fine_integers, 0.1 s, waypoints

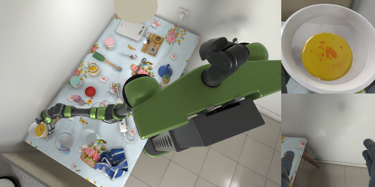R 361 -525 206, 62 -47 -63, -61 -80 0, 126, tips 0 -75 146, 12 74 147, -12 74 147. L 232 856 45, -42 61 -67, 80 60 6, 100, tips 0 58 147, 12 -60 148, -12 -58 148. Base. Camera -96 309 1264, 28 -13 -95, -33 -94 3
36054,-52452,20646,24720,-8321,11762,12610,0,-7487,14558,1151,7367,14672,-1152,7367,14673,23246,85650,4455,-10272,-21340,-5256,10013,0,5821,14734,1151,-5974,14814,-1152,-5830,14808,0,0,0

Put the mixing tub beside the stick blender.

36066,-52506,20594,24827,-8356,11706,12610,0,-7483,14560,1151,7360,14675,-1152,7360,14675,22810,86224,4255,-10244,-21310,-5235,11148,0,6520,14592,1152,-6322,14716,-1152,-6387,14691,-5,-14,-2
